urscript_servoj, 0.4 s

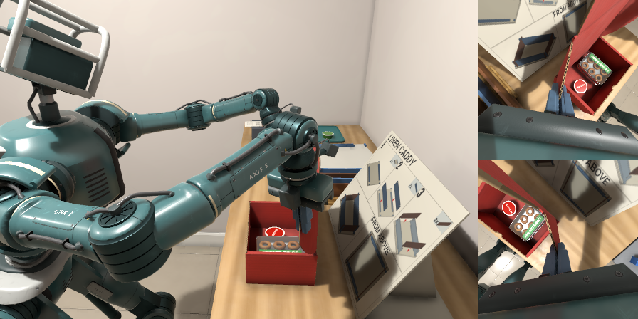R joints 102 35 -84 75 98 -92 -9, 571 -183 188, 15 16 -98, 77 -63 1, 2. L joints 84 38 -65 83 91 -74 -16, 593 119 171, 33 -51 -80, -86 -51 -3, 2. Torso joints 280. Base. Camera 450 -773 587, 0 92 -40, 100 -1 -2
servoj([1.7778, 0.6125, -1.4651, 1.3052, 1.7022, -1.6108, -0.1652]) # right
rq_move(250) # right
servoj([1.4586, 0.6575, -1.1335, 1.4558, 1.5853, -1.2909, -0.2829]) # left
rq_move(250) # left
set_torso([0.280])
set_base([0.000, 0.000, 0.0000])

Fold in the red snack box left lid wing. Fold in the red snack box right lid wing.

servoj([1.8405, 0.5950, -1.5417, 1.4337, 1.6716, -1.5877, 0.4532]) # right
rq_move(255) # right
servoj([1.5135, 0.6552, -1.2362, 1.7338, 1.2331, -1.3032, 0.4964]) # left
rq_move(255) # left
